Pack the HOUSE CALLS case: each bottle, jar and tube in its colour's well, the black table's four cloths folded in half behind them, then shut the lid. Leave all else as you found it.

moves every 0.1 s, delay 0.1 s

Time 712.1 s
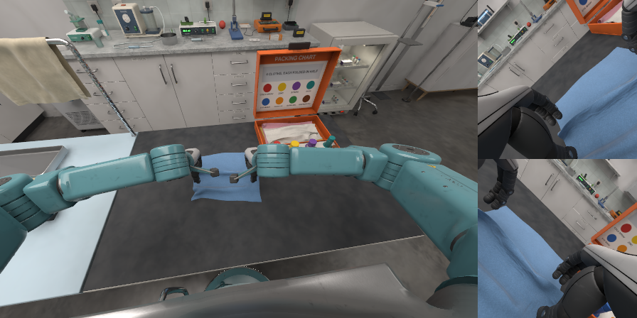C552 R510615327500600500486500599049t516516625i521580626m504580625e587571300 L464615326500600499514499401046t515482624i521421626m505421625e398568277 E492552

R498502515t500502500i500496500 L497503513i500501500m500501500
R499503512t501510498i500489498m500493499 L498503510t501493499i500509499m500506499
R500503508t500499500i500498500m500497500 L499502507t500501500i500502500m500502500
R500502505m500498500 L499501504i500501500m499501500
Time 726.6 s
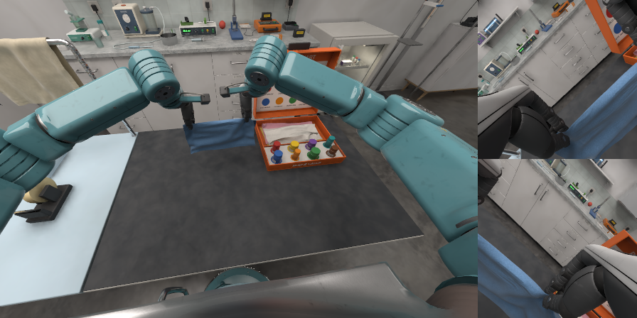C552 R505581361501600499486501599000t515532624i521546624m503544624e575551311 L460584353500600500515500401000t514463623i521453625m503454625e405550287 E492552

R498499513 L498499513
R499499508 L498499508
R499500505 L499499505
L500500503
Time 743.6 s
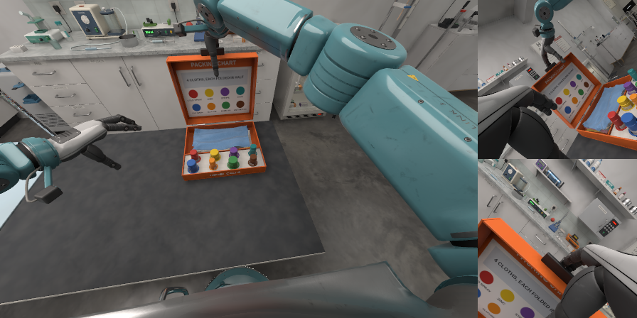C552 R480552394496597525487475596096t515487623i521607623m504606625e539525310 L423580324523587545461550423096t515512623i521394624m504394625e365541223 E492552

R501496490496500500500i500492502
R502496490496500499500i500490503
R501497492496500499500i499490503
R501498494497500500500i499490503e501493500
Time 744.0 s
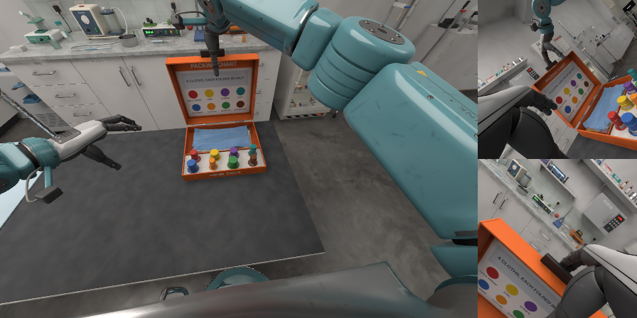C552 R481551390497598519486481597096t515487623i521602625m504606625e540524310 L423580324523587545461550423096t515512623i521394624m504394625e365541223 E492552

R501499496498500500500i499492502e502495500
R501500497
Ri500497500
hold
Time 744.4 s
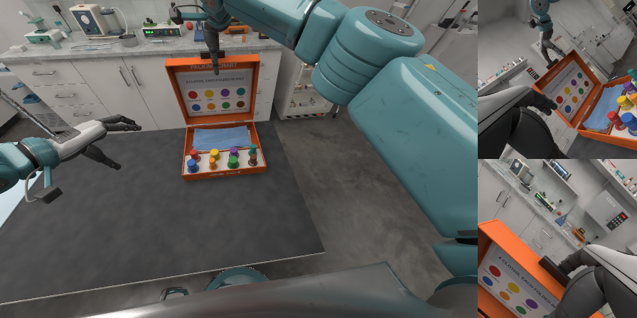C552 R481549388497599516486484598096t515488623i521595627m504606625e540522310 L423579323523587545461550423096t515512623i521394624m504394625e365541223 E492552

Ri500497500
Ri500497501
Ri500496501
hold
Ri499497501
hold
Ri499498500
Ri500499499
Ri500501499
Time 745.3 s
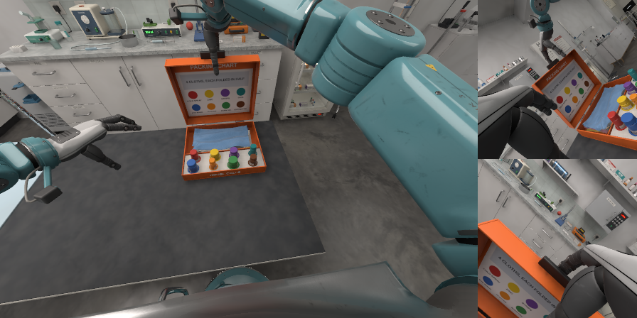C552 R481550388497599516486484598096t515488623i520595627m504606625e540522310 L423579323523587545461550423096t515512623i521394624m504394625e365541223 E492552

hold
hold
Ri500506499
Ri501509498
hold
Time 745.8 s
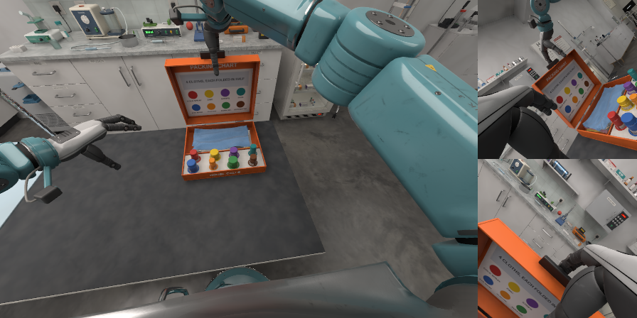C552 R481550388497599516486484598096t515488623i520597626m504606625e540522310 L423579323523587545461550423096t515512623i521394624m504394625e365541223 E492552

Ri500505499
Ri500502500
hold
hold
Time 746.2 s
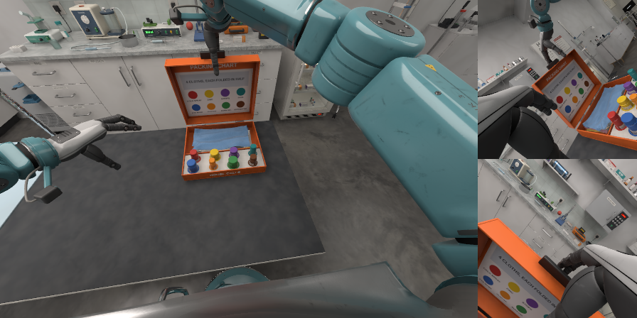C552 R481550388497599516486484598096t515488623i521606624m504606625e540522310 L423579323523587545461550423096t515512623i521394624m504394625e365541223 E492552

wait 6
Rt500507501i500499500m500497500
Rt500510501i500495501m500494500
Rt500509501i500494501m500494500
Rt500507501i500493501m500494501
